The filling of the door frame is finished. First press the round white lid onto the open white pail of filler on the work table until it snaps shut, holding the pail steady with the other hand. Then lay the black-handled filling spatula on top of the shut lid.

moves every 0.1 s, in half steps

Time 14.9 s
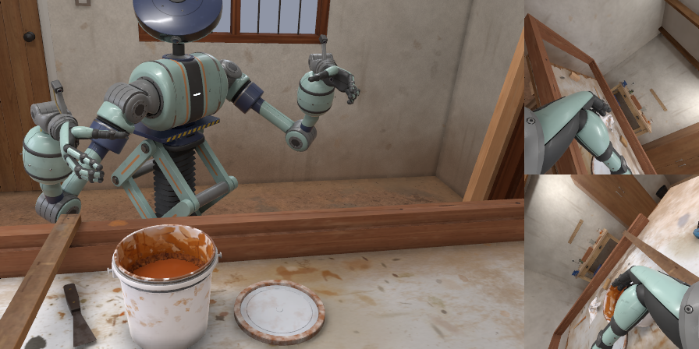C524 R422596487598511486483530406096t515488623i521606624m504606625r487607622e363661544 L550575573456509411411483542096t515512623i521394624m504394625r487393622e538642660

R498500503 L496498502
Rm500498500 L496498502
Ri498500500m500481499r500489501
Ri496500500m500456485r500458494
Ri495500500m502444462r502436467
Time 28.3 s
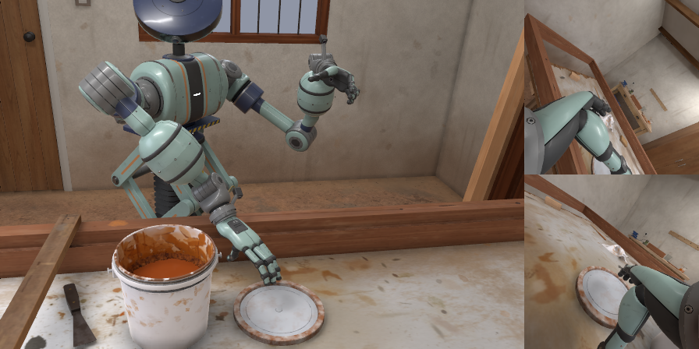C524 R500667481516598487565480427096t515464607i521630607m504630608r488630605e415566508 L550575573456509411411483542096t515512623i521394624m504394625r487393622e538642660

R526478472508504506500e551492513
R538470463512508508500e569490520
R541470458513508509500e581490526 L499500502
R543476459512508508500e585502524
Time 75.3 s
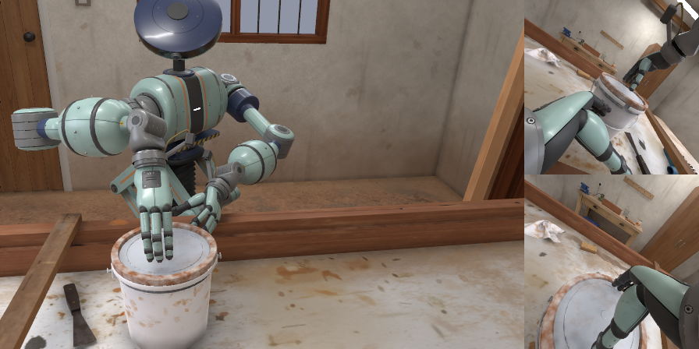C524 R458625449506600500519499402096t515488623i521606624m504606626r487607622e373592509 L456642493420535451449504586096t515512623i521394624m504394625r487393622e514631613

R496506502 L494500484500502500500
R498504503 L496500488
R498504503501500503500 L498500492
R498504503 L495498497
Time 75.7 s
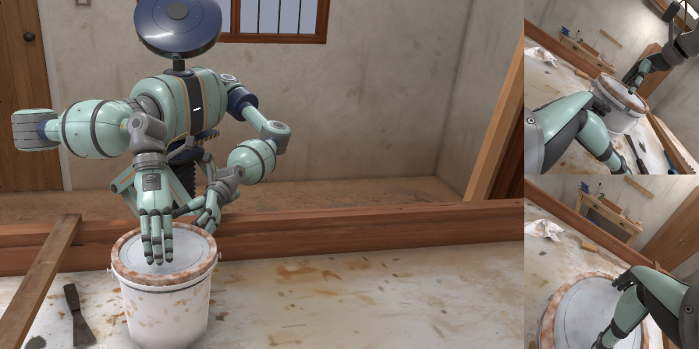C524 R458626449505600500519499402096t515488623i521606624m504606626r487607622e373592509 L456642489420535452450504587096t515512623i521394624m504394625r487393622e511627610

L494500498
R496502502
L492500504
hold
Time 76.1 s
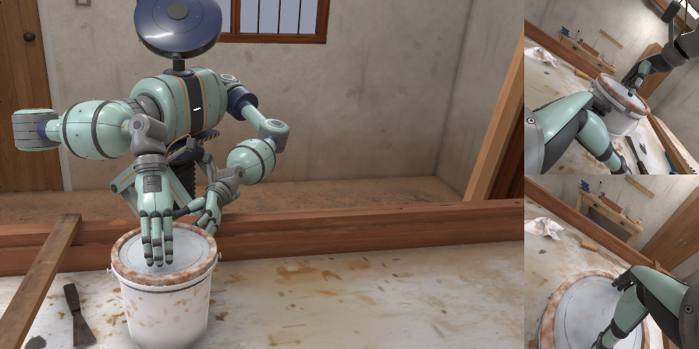C524 R458627449505600500519499402096t515488623i521606624m504606626r487607622e373592509 L456642487420535452450504586096t515512623i521394624m504394625r487393622e510625609

R498498503
hold
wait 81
L493502507
L492502504
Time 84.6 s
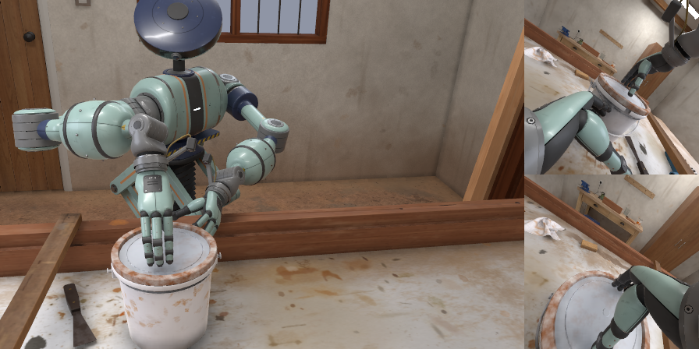C524 R458627449505600500519499402096t515488623i521606624m504606626r487607622e373592509 L456642487420535452450504586096t515512623i521394624m504394625r487393622e510625609

L491502503
hold
L488502507
Li501497499
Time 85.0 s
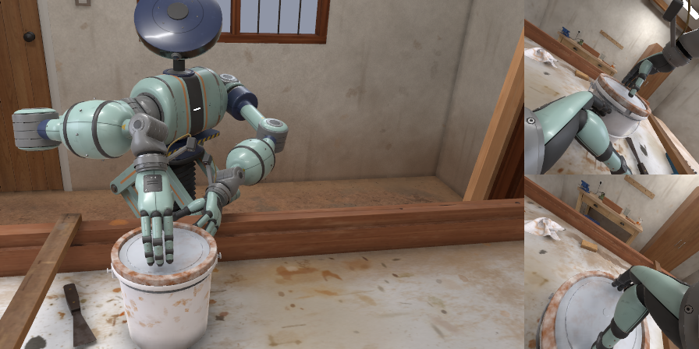C524 R458627449505600500519499402096t515488623i521606624m504606626r487607622e373592509 L456642486420535451449504586096t515512623i520397625m504394625r487393622e509625608

hold
L487502508i501495498
Li501494498
Li501493498
Li501492497
Li501491497
Li502491497
Li502490496
Li502490496
Li502489496
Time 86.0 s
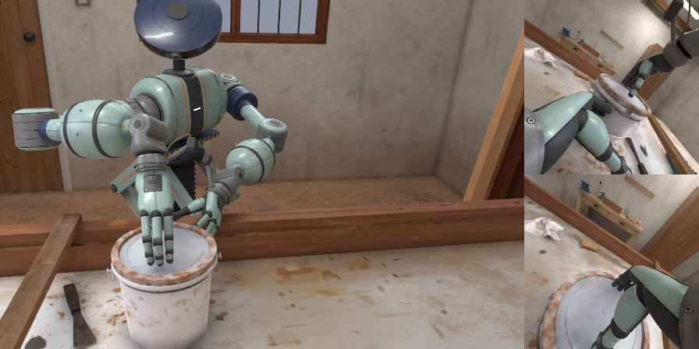C524 R458627449505600500519499402096t515488623i521606624m504606626r487607622e373592509 L456642486420535451449504586096t515512623i520397625m504394625r487393622e509625608

hold
Li502488495
Li503488495
Li503487495
Li503488495
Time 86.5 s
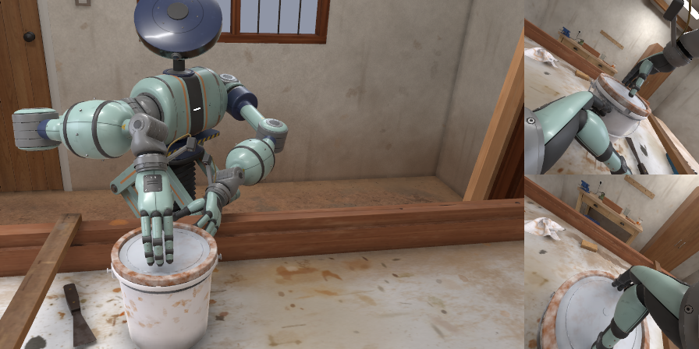C524 R458627449505600500519499402096t515488623i521606624m504606626r487607622e373592509 L456642486420535451449504586096t515512623i521395625m504394625r487393622e509625608

hold
hold
hold
hold
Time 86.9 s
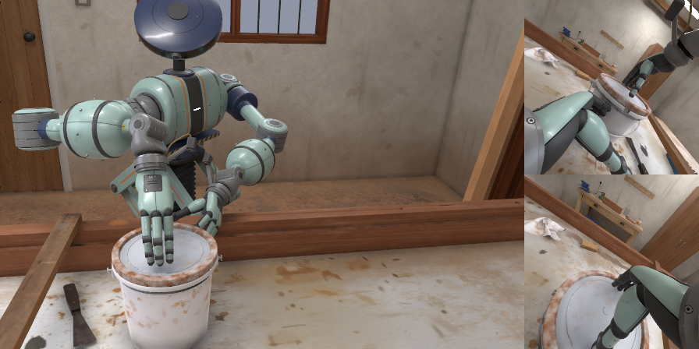C524 R458627449505600500519499402096t515488623i521606624m504606626r487607622e373592509 L456642486420535451449504586096t515512623i520392623m504394625r487393622e509625608

Li503492497
hold
Li504493497
Li504494497
Li504494498
hold
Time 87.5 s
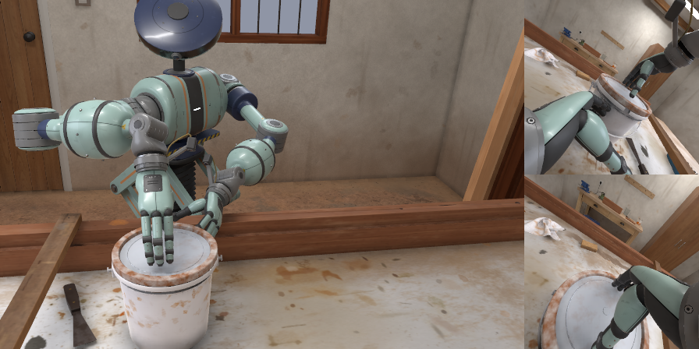C524 R458627449505600500519499402096t515488623i521606624m504606626r487607622e373592509 L457642486420535451449504586096t515512623i521393623m504394625r487393622e509625608

Li504496499
Li504495498
Li504495498
Li503496498
Li503496498
Li503498499
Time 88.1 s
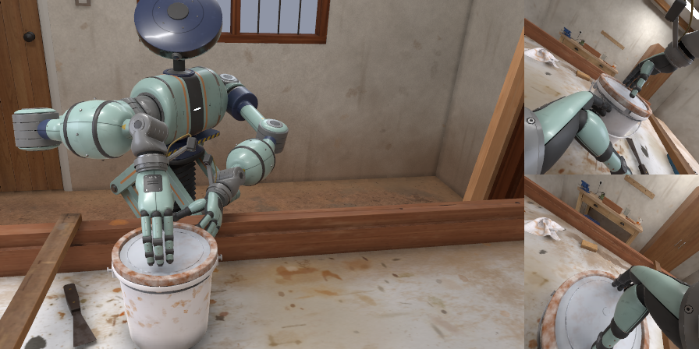C524 R458627449505600500519499402096t515488623i521606624m504606626r487607622e373592509 L457642486421535451449504586096t515512623i521395624m504394625r487393622e509625608

Li503501501
Li502502501
Li502503501
Li501501500
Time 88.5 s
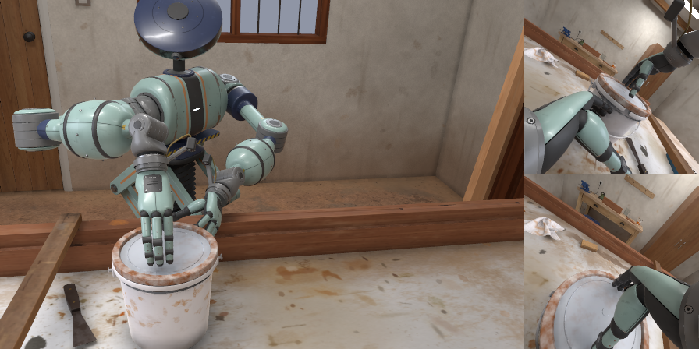C524 R458627449505600500519499402096t515488623i521606624m504606626r487607622e373592509 L456642486420535451449504586096t515512623i523399625m504394625r487393622e509625608

Li500502501
Li499502501
L492500512i498497500
Li498494499
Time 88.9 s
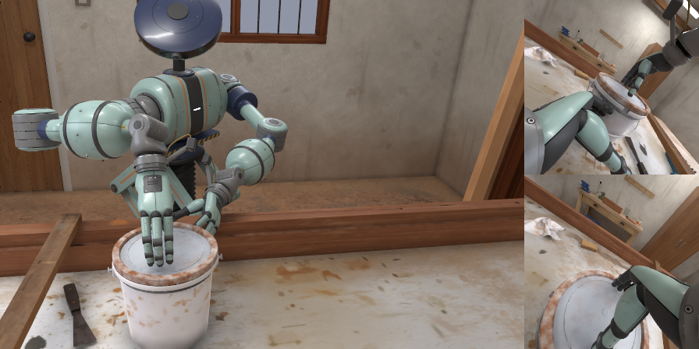C524 R458627449505600500519499402096t515488623i521606624m504606626r487607622e373592509 L456642486420535452450504586096t515512623i522400626m504394625r487393622e509624608

hold
Li499495498
Li500495498
Li500494498
hold
Li500493497
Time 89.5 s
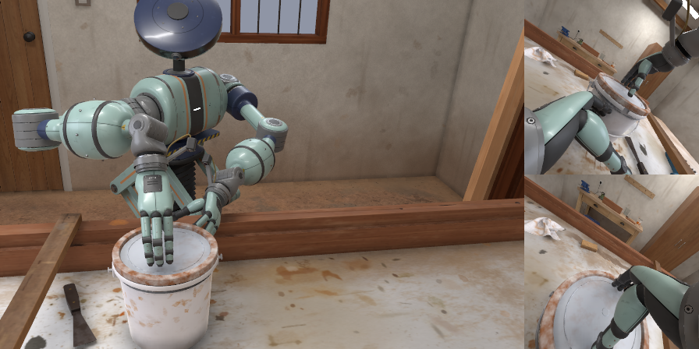C524 R458627449505600500519499402096t515488623i521606624m504606626r487607622e373592509 L456642486420535452450504586096t515512623i521398625m504394625r487393622e509624608

Li501493497
Li501493497
Li501492497
Li501491497
Li501490496
hold
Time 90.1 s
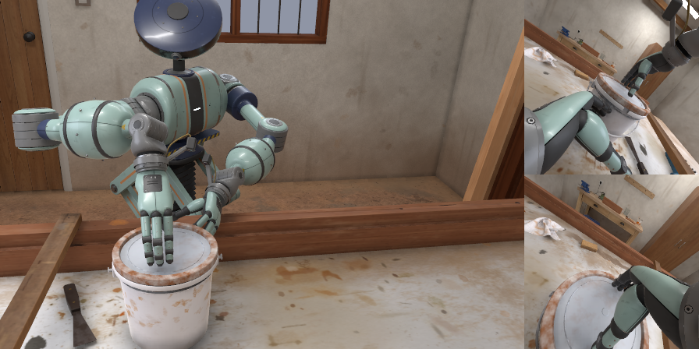C524 R458627449505600500519499402096t515488623i521606624m504606626r487607622e373592509 L456642486420535452450504586096t515512623i521397625m504394625r487393622e509624608

hold
Li501490496
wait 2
Li502491497
hold
Li502491496
Li502489495
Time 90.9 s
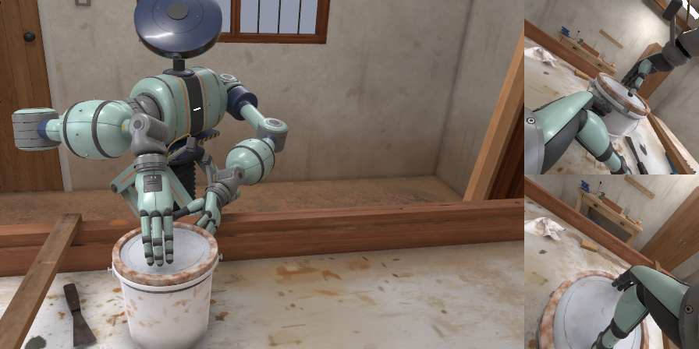C524 R458627449505600500519499402096t515488623i521606624m504606626r487607622e373592509 L456642486420535452450504586096t515512623i521396625m504394625r487393622e509625608

hold
hold
Li502488494
hold
Li502487494
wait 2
Li502486494
hold
Li502486493
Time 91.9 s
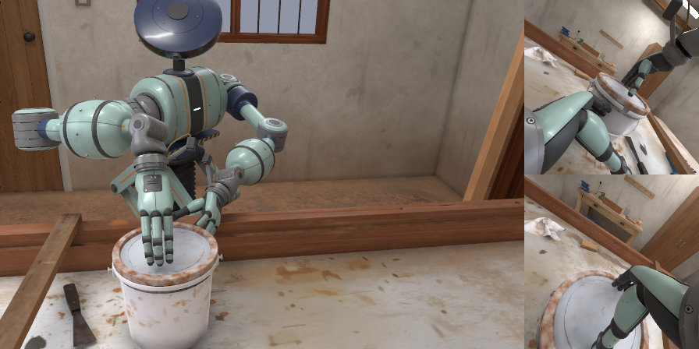C524 R458627449505600500519499402096t515488623i521606624m504606626r487607622e373592509 L456642486420535452450504586096t515512623i521394624m504394625r487393622e509625608

hold
hold
Li502491495
Li503491496
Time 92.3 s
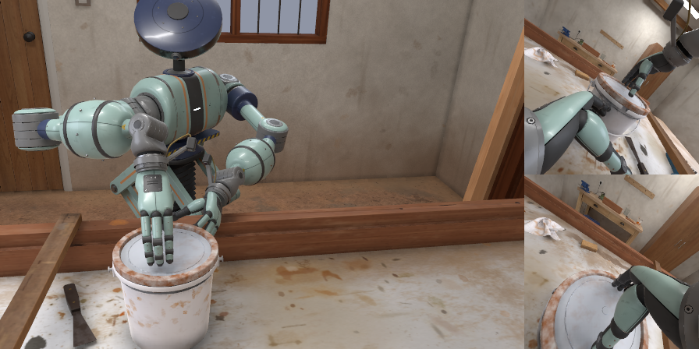C524 R458627449505600500519499402096t515488623i521606624m504606626r487607622e373592509 L456642486420535451449504586096t515512623i520392623m504394625r487393622e509625608

hold
Li503491496
Li503493497
hold
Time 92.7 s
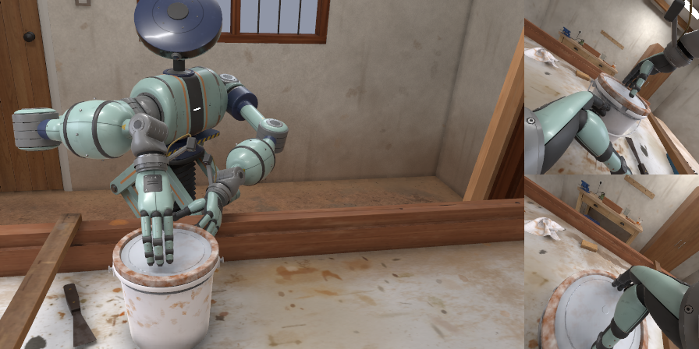C524 R458627449505600500519499402096t515488623i521606624m504606626r487607622e373592509 L457642486420535451449504586096t515512623i520391623m504394625r487393622e509625608

Li504495497
Li504496498
Li504496498
Li503499500
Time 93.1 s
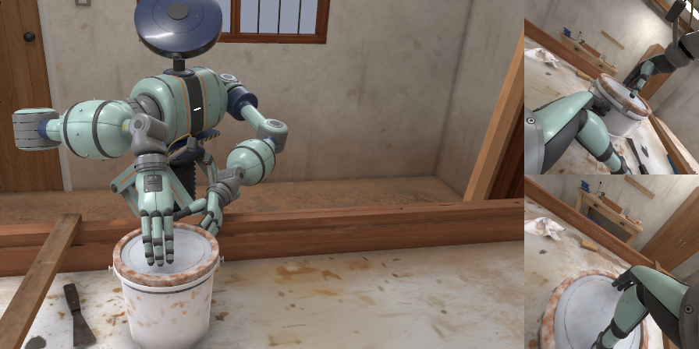C524 R458627449505600500519499402096t515488623i521606624m504606626r487607622e373592509 L457642486421535451449504586096t515512623i521392623m504394625r487393622e509625609

Li503501501
R497506501 Li503502501
R497510501 Li503503501
R494512501 L482502509
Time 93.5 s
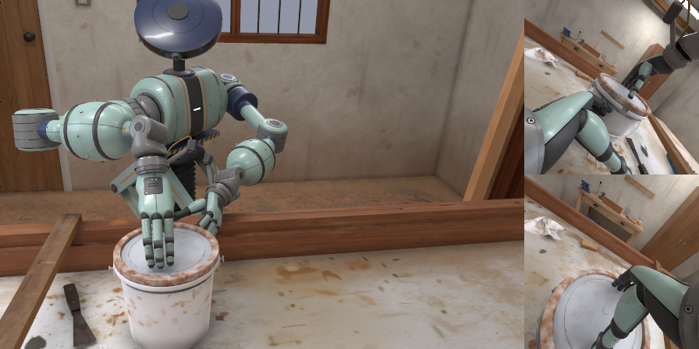C524 R458628449505600500519499402096t515488623i521606624m504606626r487607622e373592509 L457642486420535451449504586096t515512623i523397625m504394625r487393622e509625608

R494512501 L484502509i501503501
R496512502 L486500507i500503501
R496516502 Li499503501
R496522499 Li499502501
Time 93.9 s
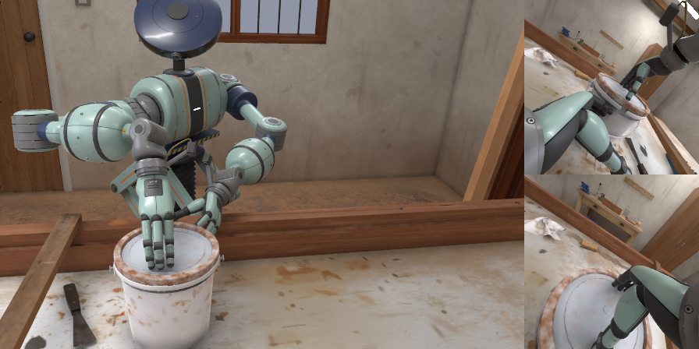C524 R458630449505600499519498402096t515488623i521606624m504606625r487607622e373593509 L456642486420535451450504586096t515512623i522402626m504394625r487393622e508624608

R496530499 Li499501501
R496538499m501501500
R494544498 Li500498499
R494546498m501502501 Li500496498m501498500
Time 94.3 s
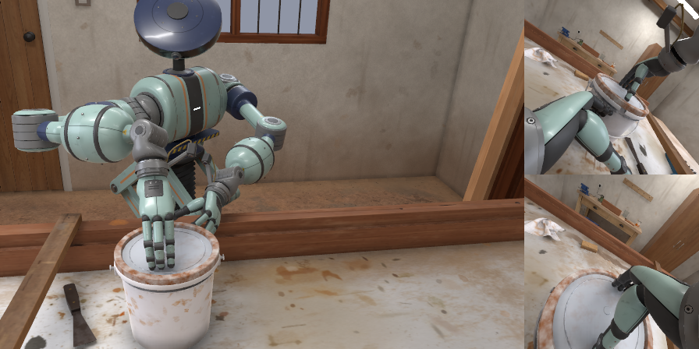C524 R458630449506600498519497402096t514486622i521606624m504605624r487607622e373593508 L456641486420535451450505586096t515512623i521403627m504395625r487393622e508624608

R494550498t502502501m501503501 Li500493498
R492552497t502503501 Li500491497m501498500
R492546497t503503501m501503502
R492532497 Li500492497
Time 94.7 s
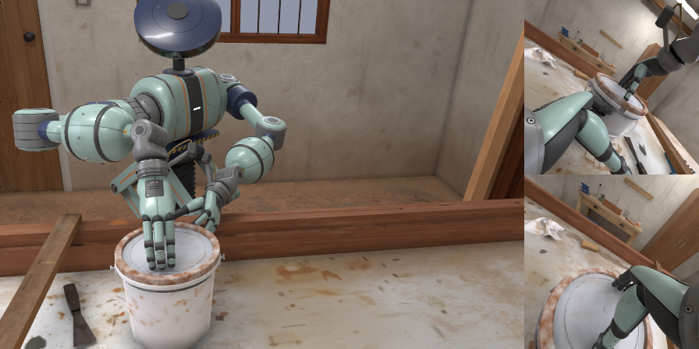C524 R458630449505600498519497402096t514487623i521606624m505606624r487607622e373593508 L456641486420535452450505586096t515512623i521401626m504394626r487393622e508624608

R492516497 L493506503i500491497m500499500
R493498495m500502502e521492495 L492506504i500489496
R493484495t502502500 L489508505i500486495m500497499
R495472497t501501500m499501500 L490508508i500486495
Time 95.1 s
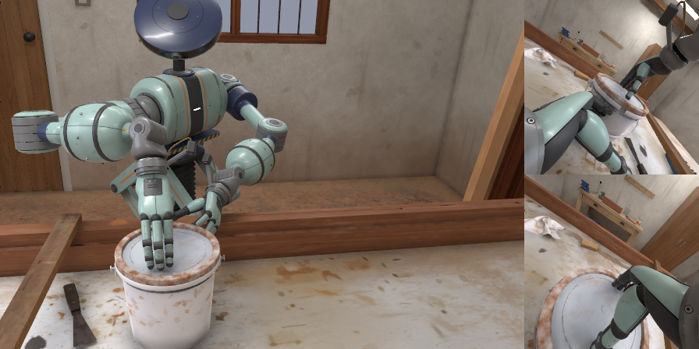C524 R458628449505600500519499402096t517489623i521606624m505608626r487607622e373593508 L456642486420535451450505586096t515512623i521400626m504393625r487393622e509624608

R497468501t499499500m499499499 Li500485494m499498499
R498480503m499498499 Li500485494m499500500
Lm500501500
Li501487494
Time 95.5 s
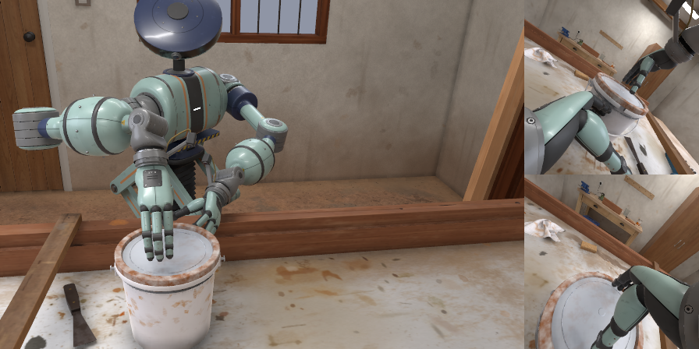C524 R458625449505600500519499402096t515488623i521606624m504606625r487607622e374592508 L456642486420535451450505586096t515512623i520396625m504393625r487393622e509625608

Li502487494
hold
L492502509
hold
R496502499 Li503489495
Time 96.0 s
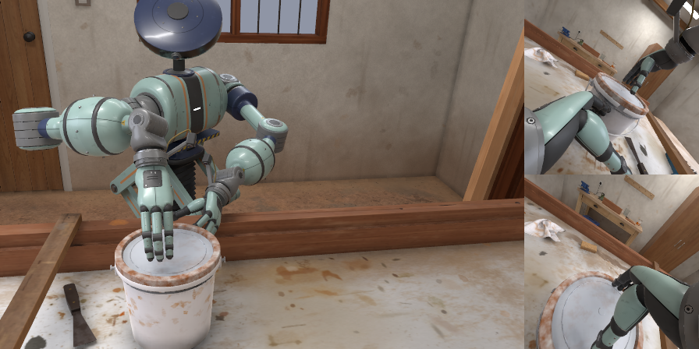C524 R458625449505600500519499402096t515488623i521606624m504606625r487607622e374592508 L456642486420535451449504586096t515512623i520394624m504393625r487393622e509625608

Li503488495
hold
hold
hold
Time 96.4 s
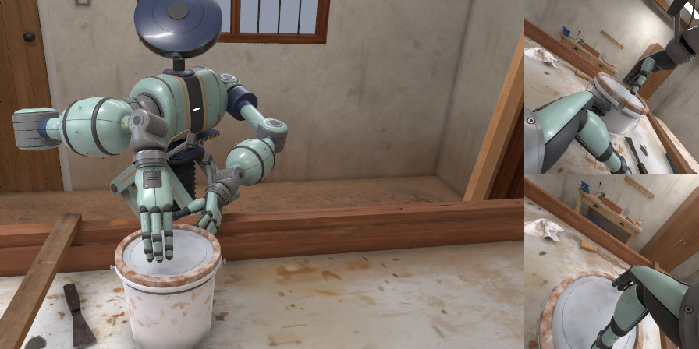C524 R458625449505600500519499402096t515488623i521606624m504606625r487607622e373592508 L456642486420535451449504586096t515512623i520391623m504393625r487393622e509625608

Li503492496
Li504493497
Li504494497
Re522474500
Re522462503 Li504494498
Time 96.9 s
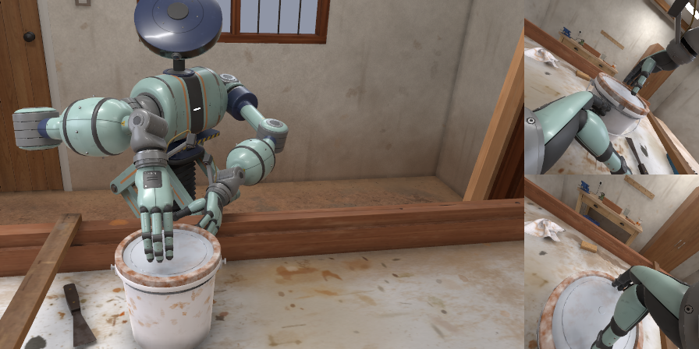C524 R458625449505600500519500402096t515488623i521606624m504606625r487607622e373591509 L457642486420535451449504586096t515512623i521392623m504393625r487393622e509625608

Re520456506 Li503495499
Re523454506 Li503497499
Re526448508 Li503495498
Re527444511
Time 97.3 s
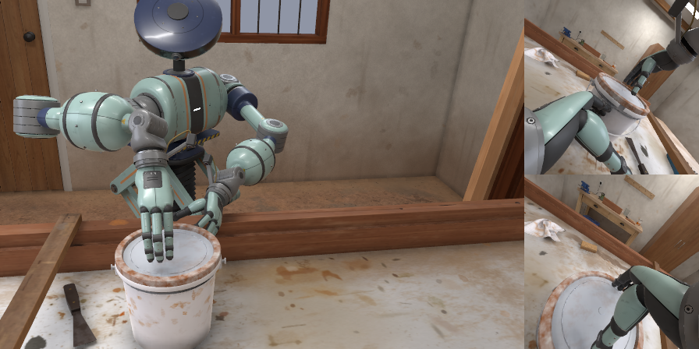C524 R458625449505600500519499402096t515488623i521606624m504606625r487607622e373584511 L457642486420535451449504586096t515512623i521395624m504393625r487393622e509625608

Re531444511
Re531442514
R494498501e536440515
Re540440515 Li504491497
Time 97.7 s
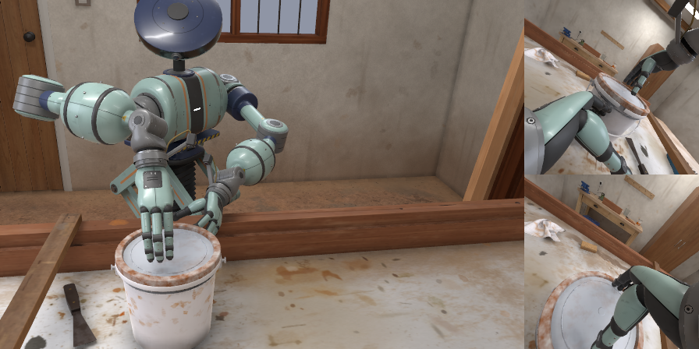C524 R458625449505600500519499402096t515488623i521606624m504606625r487607622e375574515 L457642486420535451449504586096t515512623i521396625m504393625r487393622e509625608

Re545444516
Re546448517
Li503491496
Li503490496
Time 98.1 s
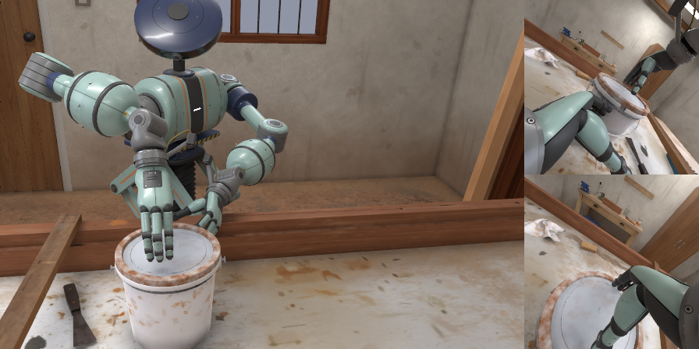C524 R458625449505600500519499402096t515488623i521606624m504606625r487607622e378565519 L457642486420535451449504586096t515512623i522396624m504393625r487393622e509625608

Li503491497
Li502492497
Li502492497
Li502492496
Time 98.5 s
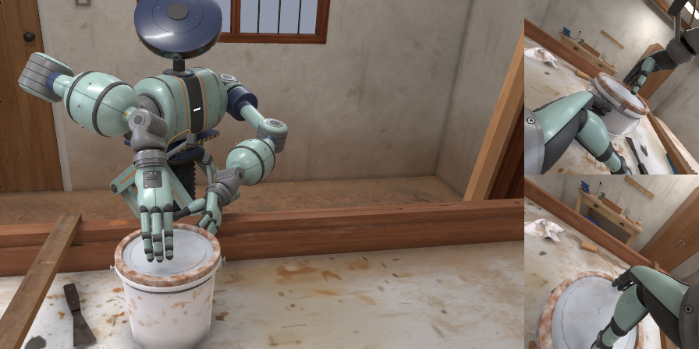C524 R458625449505600501519500402096t515488623i521606624m504606625r487607622e378565519 L456642486420535451449504586096t515512623i521395624m504393625r487393622e509625608

R494498501 Li502493497
Ri499500500m500493500r500498500 Li502495498
Ri497500500m500467494r500478500 Li502497499
Ri495500500m501444473r501451487 Li502498500
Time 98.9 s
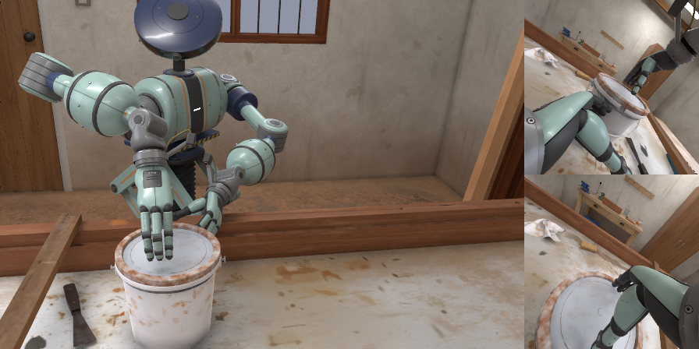C524 R458625449505600501519500402096t515488623i520606624m504596625r487601623e378565519 L457642486420535451449504586096t515512623i521396624m504393625r487393622e509625608

Ri495500500m502448456r502438458 Li502500501
Ri498500500m500471460r502457448 Li502501501
Ri498501499m500491474r502482461 Li502501501
Ri499501500
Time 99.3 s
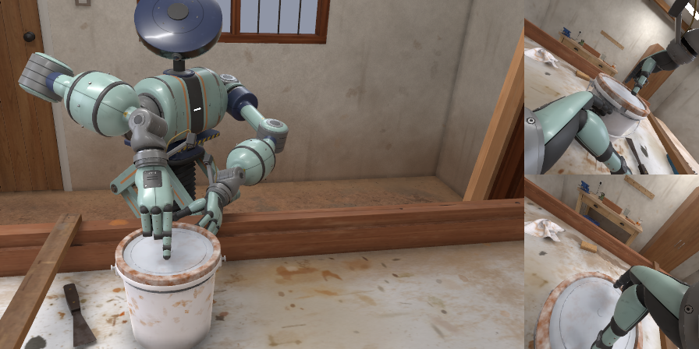C524 R458625449505600501519500402071t515488623i516604624m505544579r490540573e378565519 L457642486420535451449504586096t515512623i522400626m504393625r487393622e509625608

Rm501499495r501499494
R493498503498502499500t500501500i499498500r500500496 L485502514i501497498
R484490509498508499500t499504501i499494501 L490498532i500496498
R472484517496516499500t499508501i499491501 L499494550i500496498
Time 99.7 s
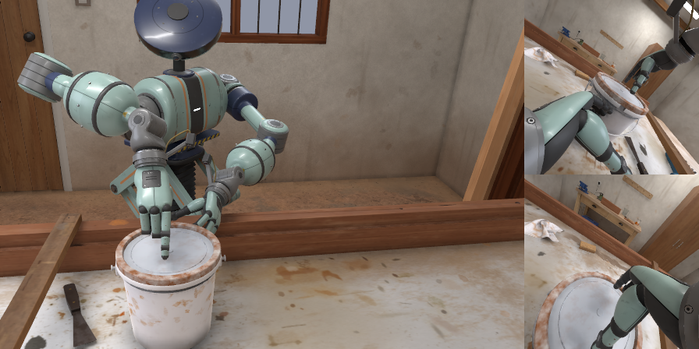C524 R457625449505600500517499401068t515490623i515602625m506543575r490540567e377564519 L456642487420535451450504586096t515512623i522399625m504393625r487393622e511626610

R461480525496526499500t500510501i500490501 L513484562500500500500i499495499e553512539
R456482528493532500500t500511500i500489497 L520476567e557502541
R452490528493536500500t500509498i500489492e516466518 L530468569i499498500e564490548
R449496528493536500500t500510492i500490487 L540462573500500500500e569472555
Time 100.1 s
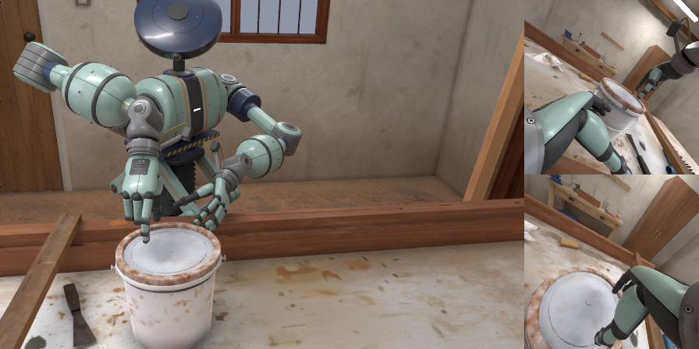C524 R449622454505600494495494400048t515502624i515587622m506543575r490540567e373559525 L462637500420535451449505586096t515512623i521394624m504393625r487393622e522630619

R451496529493536500500t500511485i501491485 L553456575501496503500e572462561
R453498531493538500500t501510485i500497493 L562458576499492504500e568474568
R451498529496538499500t500504491i501497495 L569460573499488509500e560494575
R452496528494536498500t500502497i500501500e516492498 L575462568498484511500
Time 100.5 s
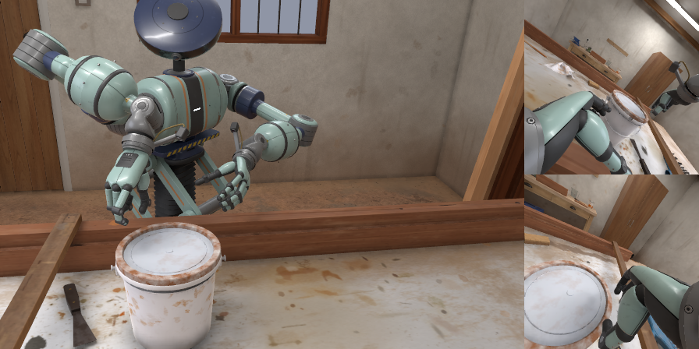C524 R440622459504599488471490405032t516514610i516579610m506543575r490540567e372554530 L473629514422533447445504583096t515512623i521394624m504393625r487393622e536627633

R451502529493536500500t500503500i501496499m500500499r500500499e510506490 L578466563499482512500
R452506528493538500500t500501499i500500499e515504489 L576466562499482512500e534518571
R453516526494538501500t500503499i500498499e526496491 L578464563499480512500
R454522524494536501500t500506499i500495499m500500497r500501498e531492490 L580464564498480511500
